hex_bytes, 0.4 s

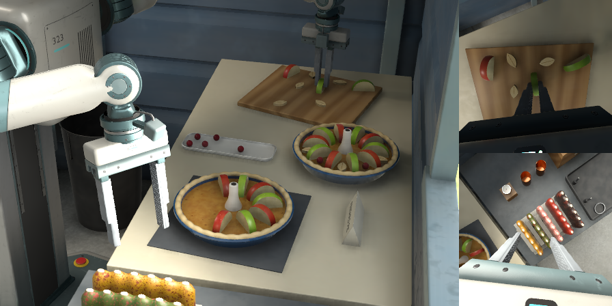R -143 739 1010, 9 99 -14, -82 0 -57, 80. L 282 920 1988, 0 100 0, 92 0 -38, 15. Base. Camera 958, 1 51 86, 100 -1 0

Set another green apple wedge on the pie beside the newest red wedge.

7FF7FC7FE8008008005FA6707E56458027FF7C6E5B800800800
